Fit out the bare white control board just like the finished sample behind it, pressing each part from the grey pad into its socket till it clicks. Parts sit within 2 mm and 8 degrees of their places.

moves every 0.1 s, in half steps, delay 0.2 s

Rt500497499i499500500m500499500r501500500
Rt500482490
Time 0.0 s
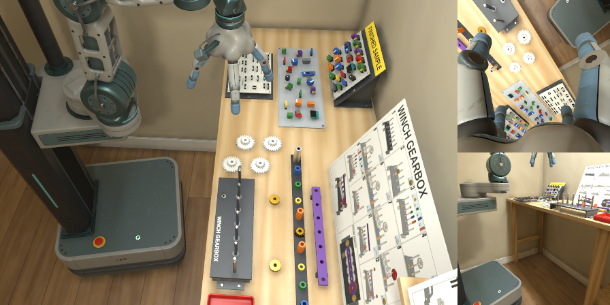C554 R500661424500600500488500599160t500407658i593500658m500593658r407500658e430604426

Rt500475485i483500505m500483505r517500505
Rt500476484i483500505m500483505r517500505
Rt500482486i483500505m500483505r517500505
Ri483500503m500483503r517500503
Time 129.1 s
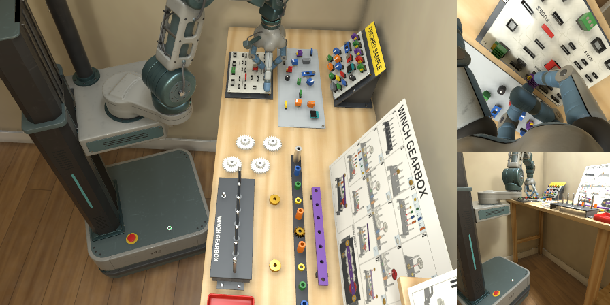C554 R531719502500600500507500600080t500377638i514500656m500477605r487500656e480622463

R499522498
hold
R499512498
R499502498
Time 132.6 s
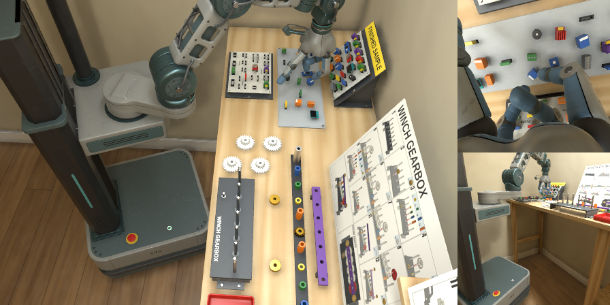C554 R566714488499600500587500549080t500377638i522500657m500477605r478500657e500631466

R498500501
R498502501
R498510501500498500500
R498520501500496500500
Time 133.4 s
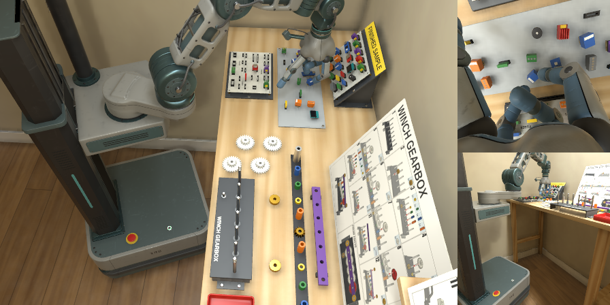C554 R566719488500600500587500550080t500377638i522500657m500477605r478500657e501633465

hold
hold
hold
hold
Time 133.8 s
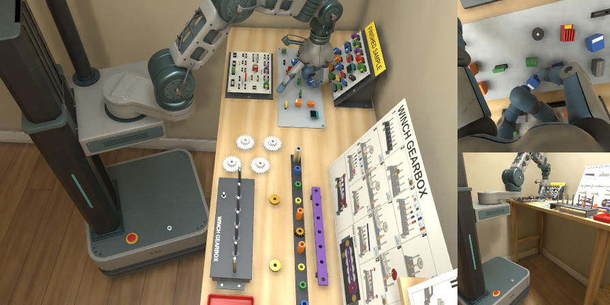C554 R566722488500600500586500550080t500377638i522500657m500477605r478500657e502633466

Ri493500500r507500500
Ri485500493r515500493
Ri485500493r515500493
Ri485500492r515500492
Ri485500492r515500492
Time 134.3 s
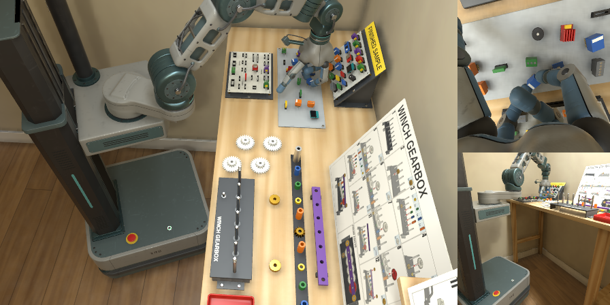C554 R566722488500600500586500550080t500377638i517500656m500477605r483500656e502633465

hold
Ri486500492
hold
hold
R499490498
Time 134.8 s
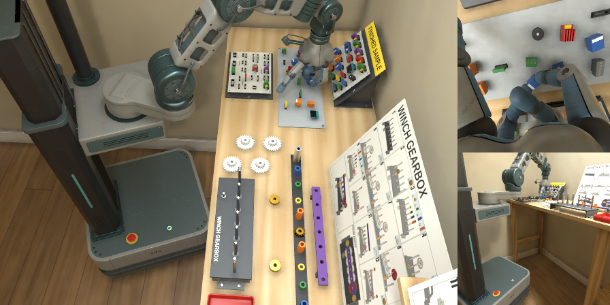C554 R566722489500600500586500550080t500377638i516500655m500477605r483500656e502633465

R497476499
R498462501
R494456502500502500500
R477462507500508500500
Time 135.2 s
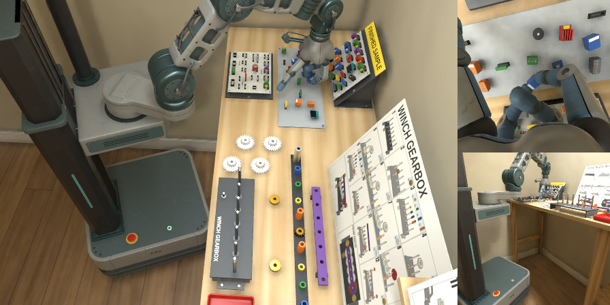C554 R566717488500600500586500550080t500377639i516500655m500477605r483500656e500632465

R455472512500514500500
R432484518500520500500
R414492523498526501500
R405496527499530503500
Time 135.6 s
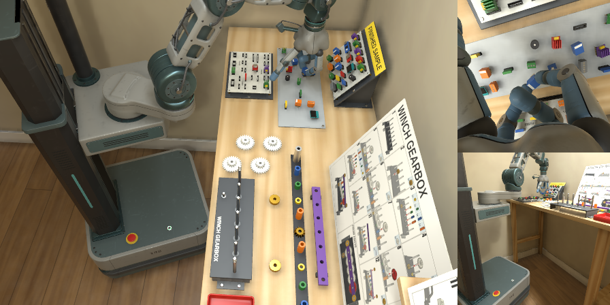C554 R557711491501600500591499542080t500377639i516500655m500477605r483500656e492626464

R401500528501532502500
R399500527501532502500
R399500527501532502500
R403500527501530502500
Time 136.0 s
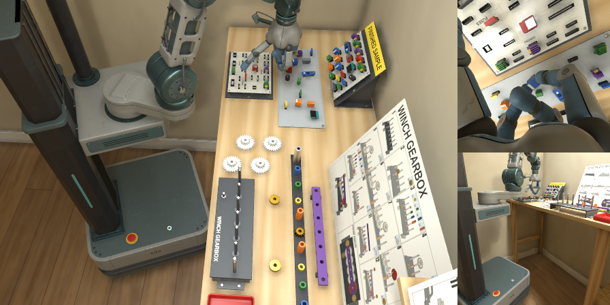C554 R535711497501600500598499519080t500377639i516500655m500477605r483500656e477620462

R409500527501528502500
R425502523501524502500
R443506515499518503500
R467516509499510503500
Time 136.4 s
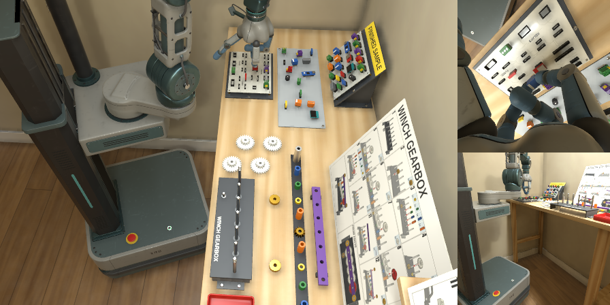C554 R516711502501600500600499498080t500377639i516500655m500477605r483500656e466617458

R487522505
R496522502501500502500
R500518500
R502512499
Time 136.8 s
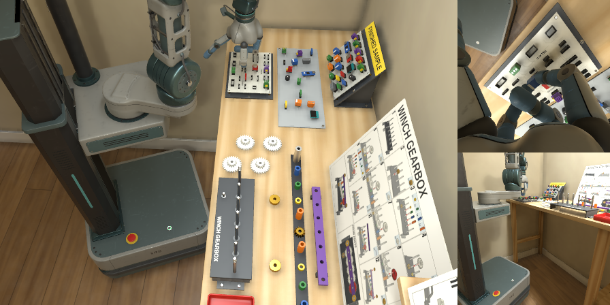C554 R512715503500600500600500493080t500377639i516500655m500477605r483500656e465617459

hold
R500500500
hold
hold
hold
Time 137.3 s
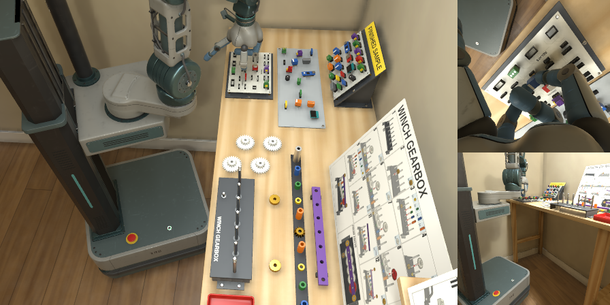C554 R512717503500600500600500493080t500377639i516500655m500477605r483500656e466617459

R497500499
hold
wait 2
R502500499500498500500
hold
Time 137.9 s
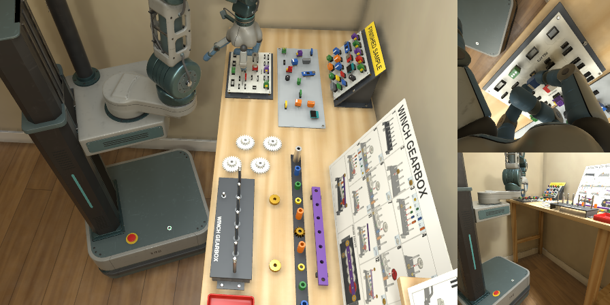C554 R512717503500600500600500493080t500377639i516500655m500477605r483500656e466617459

hold
R501498502
hold
R500500500
hold
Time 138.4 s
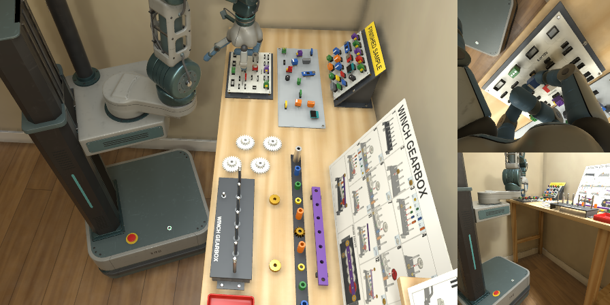C554 R512716503500600500600500494080t500378639i516500655m500477605r483500656e466617459

R500504500
R500508500
R500510500e510500498
R500512500
R499514498
